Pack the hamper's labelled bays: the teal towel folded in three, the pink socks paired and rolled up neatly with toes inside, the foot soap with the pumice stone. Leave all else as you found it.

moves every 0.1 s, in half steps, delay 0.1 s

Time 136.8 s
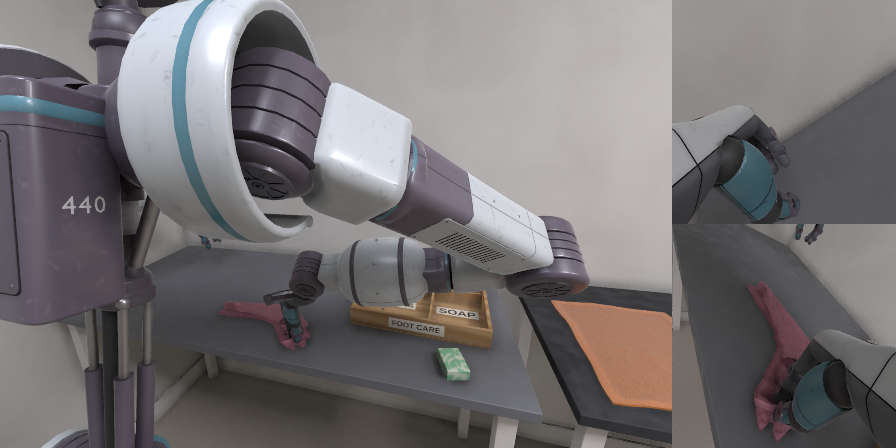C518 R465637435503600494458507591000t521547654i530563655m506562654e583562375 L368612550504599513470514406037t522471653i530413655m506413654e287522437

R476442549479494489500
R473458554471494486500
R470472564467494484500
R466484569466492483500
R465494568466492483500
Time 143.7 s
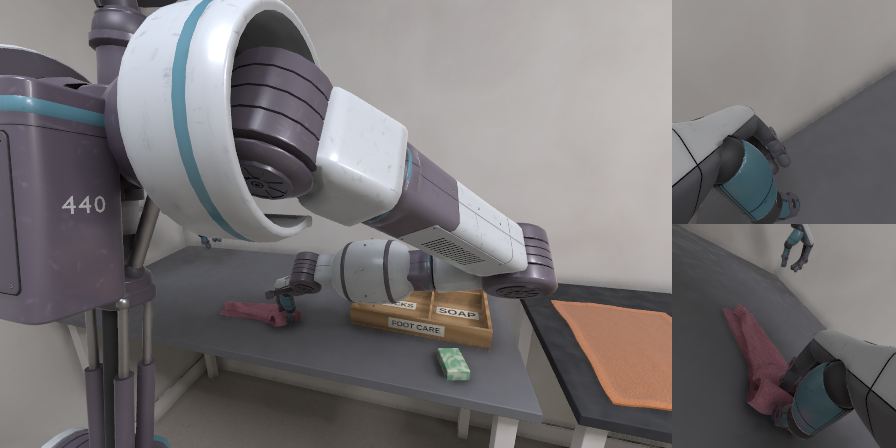C518 R457640455495599512453487587004t522544653i530570654m505568654e577563385 L368613550504599513470514406037t522471653i530413655m506413654e287522437

R480466525473478483500i499489496
R482474522476478482500t501519494
R483482520477478481500
R482488517477478481500
R481492519477478481500t501520493i500489496m501493497
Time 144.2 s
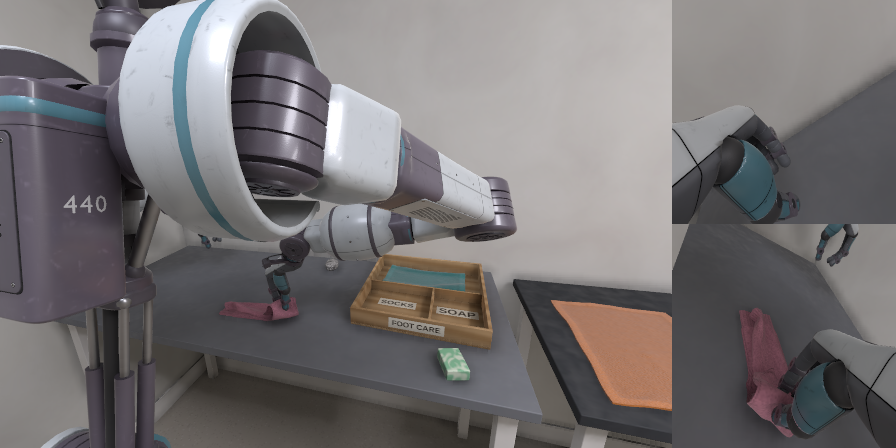C518 R453633460512599490435516575004t522544653i530570654m506567654e569546409 L368613550504599513470514406037t522471653i530413655m506413654e287522437

R482496522477476481500
R482498522477478481500e439454575
R480502521479478480500e432460571
R478506519481478478500
R479514518483478478500
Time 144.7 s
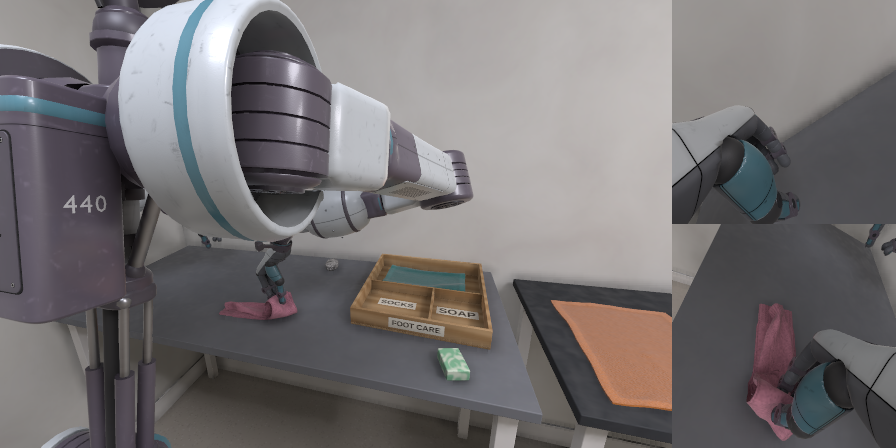C518 R449633465531592477427539557004t523544653i530570654m506567654e553536428 L368613550504599513470514406037t522471653i530413655m506413654e287522437

R479518518484478476500
R479520518484478476500
R479518518486480477500t500519493
R485512512491488487500t500510496i499497498m500501499
R491502506t499495499i500509500m499513500
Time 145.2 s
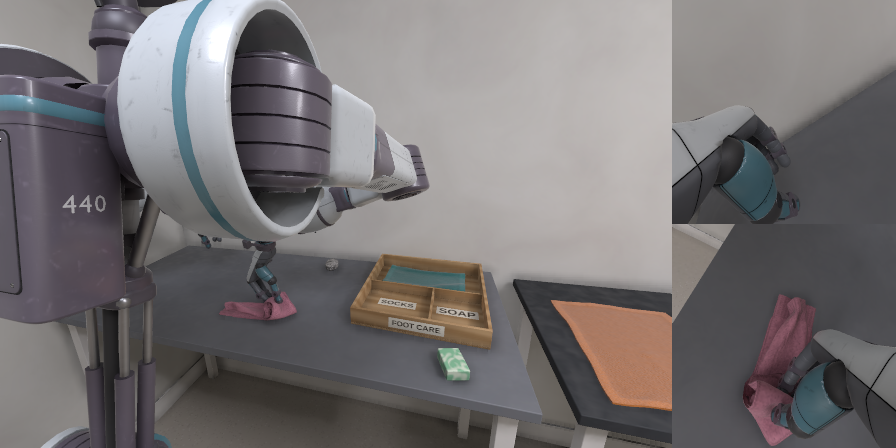C518 R445637469554580473429560536004t523544653i530570654m506567654e534535439 L368613550504599513470514406037t522471653i530413655m506413654e287522437

R492498505t498486500i500516501m499519501
R487496506t498484501i500516501m500517501
R483498508m500509500
R483492508503500502500t500496500i500503500
R487468506508500514500e526484493
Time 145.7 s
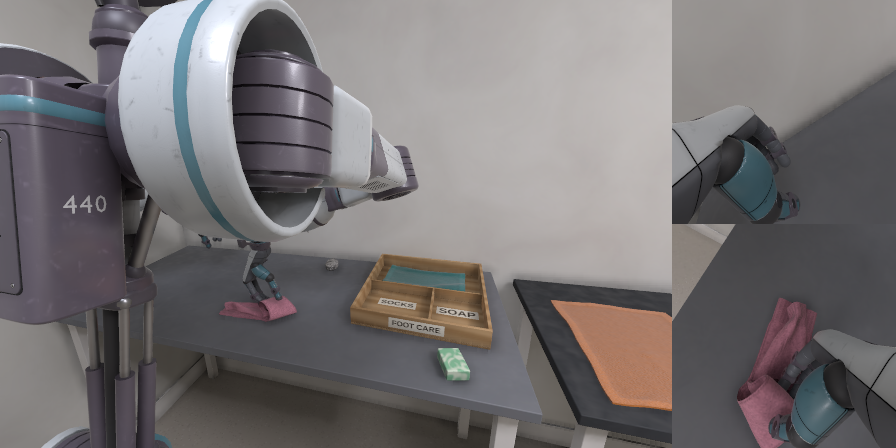C518 R442636471554580473428560536038t521529653i530588655m506587655e531536441 L368613550504599513470514406037t522471653i530413655m506413654e287522437

R492444505514500527500t501501500i500499500m500499500e560478476
R506440501518502532500e580484463
R519454493517508529500
R532472487515518526500
R543484487513526520500
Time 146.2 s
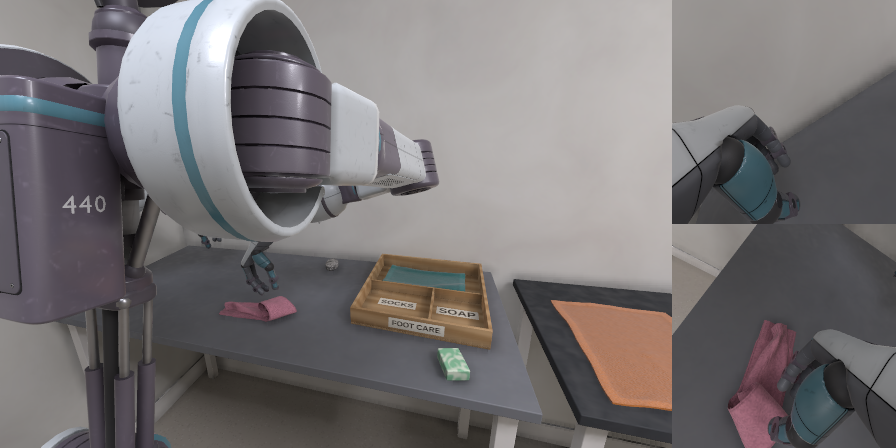C518 R442624471531594483419535547037t522529653i530587655m506587654e550533431 L368613550504599513470514406037t522471653i530413655m506413654e287522437

R553496484513530517500
R557498481514530518500
R558498479514530518500e579520415
R553500479511528516500e568518422
R531500489507516511500
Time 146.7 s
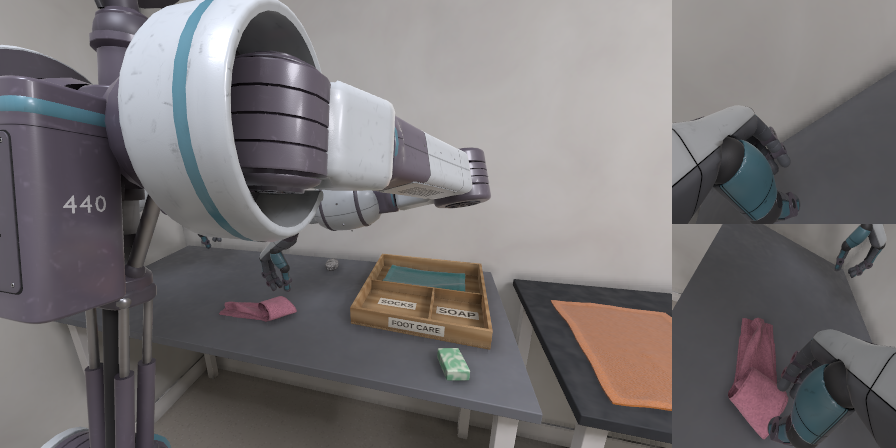C518 R454623467513598489430517569037t522529653i530587655m506587654e571537411 L368613550505599513470514406037t522471653i530413655m506413654e287522437

hold
R498500503
hold
hold
R501502498500502500500
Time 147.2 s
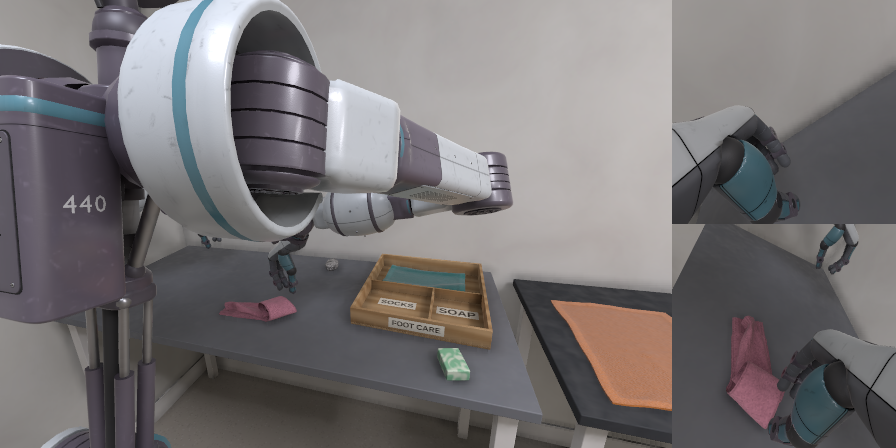C518 R456623466509599490432514572037t522529653i530587655m506586654e573539409 L368613550505599513470514406037t522471653i530413655m506413654e287522437

R499510494508508505500
R492520490519516512500
R489526488523520517500
R488526490524522518500
R490526489523522517500
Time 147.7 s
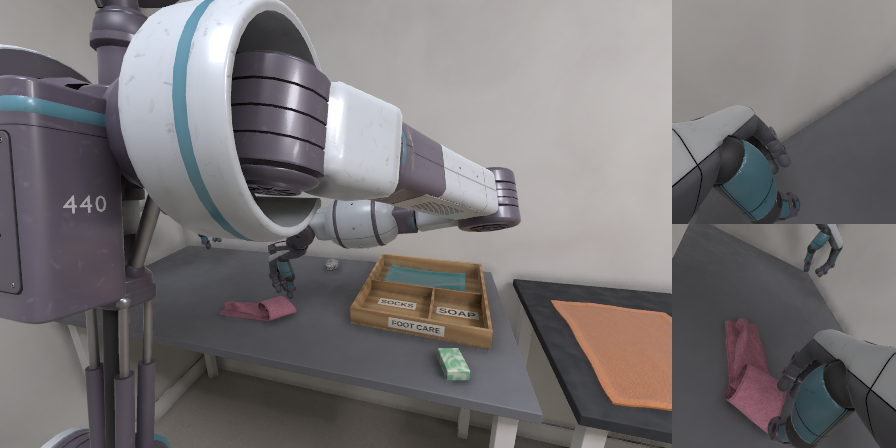C518 R454627465500600501441499580037t522529653i530587655m506586654e575552398 L368613550504599513470514406037t522471653i530413655m506413654e287522437

R490530489522520514500
R493538493517512511500
R493548496510506506500e491546469
R497554498
R498552499t500502500i500497500m500498500
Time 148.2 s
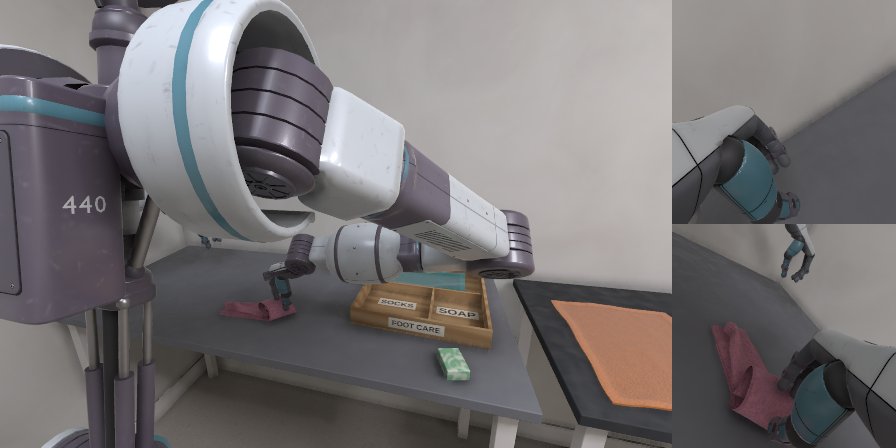C518 R452638464492598515452483586037t522529653i530587655m506586654e574566387 L368613550504599513470514406037t522471653i530413655m506413654e287522437

R499536502t500505500i500494500m500495500
R499514502t500505500
R501512503t500505500i500494500m500495500
R501514503t500505500i500499500m500495500
R500514504t500505500m500495500
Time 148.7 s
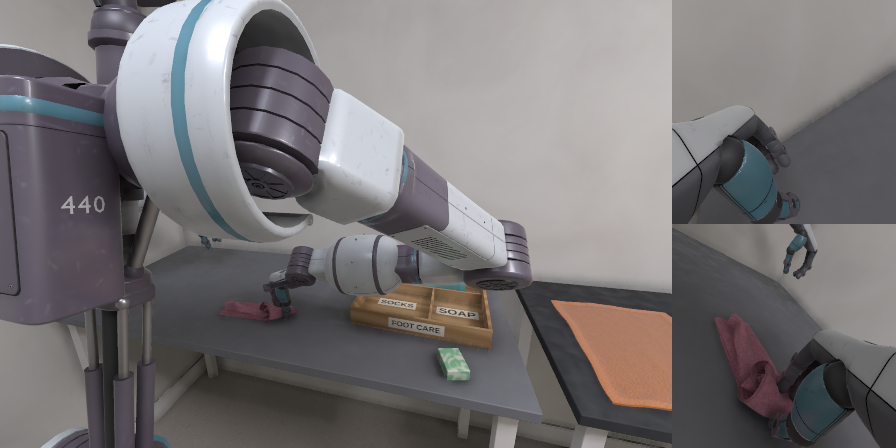C518 R451641465491598517452481585025t522536653i530582655m506580654e573569386 L368613550504599513470514406037t522471653i530413655m506413654e287522437

Rt499505500m500495500
R501514503t499505500m500495500
R500514504t500505500m500494500
R499514506t500505499m500494499
Rt500506499m500499499
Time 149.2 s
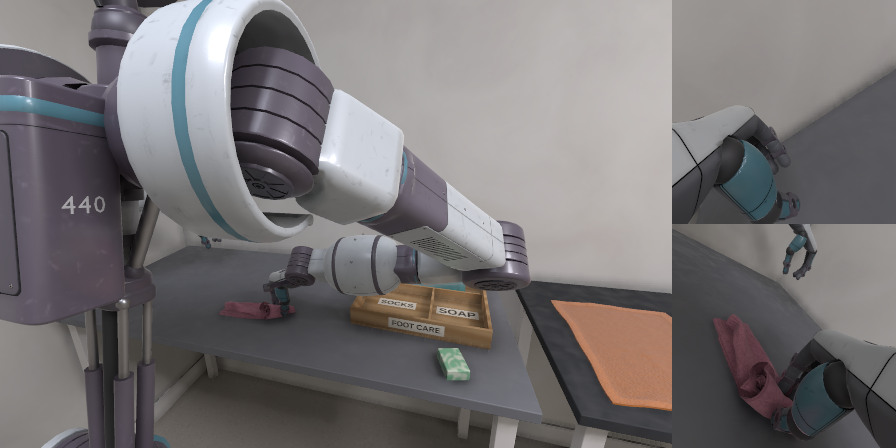C518 R451641466490598517452481585015t522542654i530580654m506575655e572569387 L368613550504599513470514406037t522471653i530413655m506413654e287522437

R501514503t500505500
hold
Rt500505500
Rt500506499m500501500
Rt500507499
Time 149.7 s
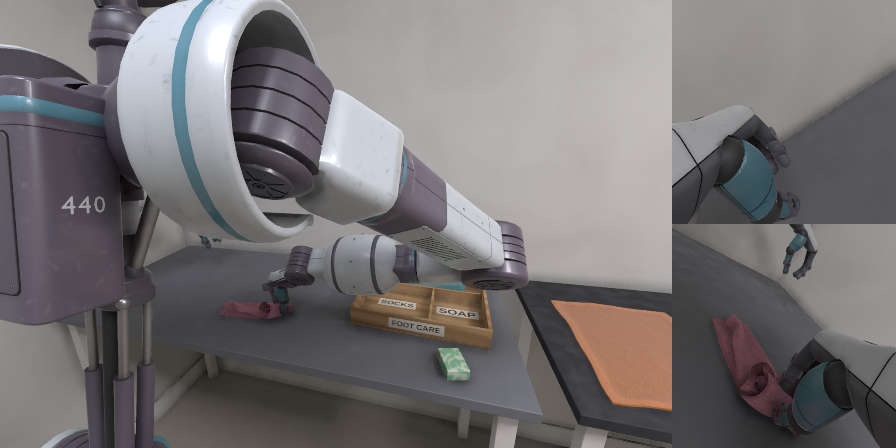C518 R451641466491598517452481585011t522546654i530580654m505576654e572569387 L368613550504599513470514406037t522471653i530413655m506413654e287522437

hold
Rt500505500
Rt500503499i500501500m500501500
Rt500509497i500497500m501498500
Rt501516494i500492498m501495499
